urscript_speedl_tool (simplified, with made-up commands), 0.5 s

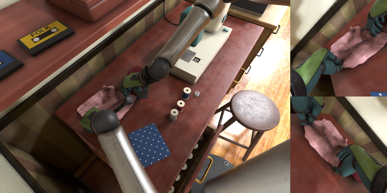R -66 632 423, 0 100 0, -94 0 33, 33, tips 15 23 125, 21 71 125, 4 71 125, -12 71 122, -27 74 109. L -179 621 278, 1 100 0, 74 -1 -68, 0, tips 13 -40 125, 22 -50 125, 5 -50 126, -13 -47 122, -28 -49 109. Camera 648, -1 83 55, 100 2 0

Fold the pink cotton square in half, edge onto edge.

right: speedl(in_tool([0.000, 0.000, 0.009, 0.00, 0.00, 0.00]), a=5)
right: rq_move(169)
right: set_thumb([0.000, 0.003, -0.002])
right: set_index([0.000, 0.000, 0.000])
right: set_middle([0.000, -0.002, -0.001])
right: set_ring([0.002, -0.003, 0.000])
right: set_little([0.000, -0.005, 0.000])
left: speedl(in_tool([0.000, 0.000, 0.000, 0.00, 0.00, 0.00]), a=5)
left: rq_move(255)
left: set_thumb([0.000, 0.000, 0.000])
left: set_index([0.000, 0.000, 0.000])
left: set_middle([0.000, 0.000, 0.000])
left: set_ring([0.000, 0.000, 0.000])
left: set_little([0.000, 0.000, 0.000])
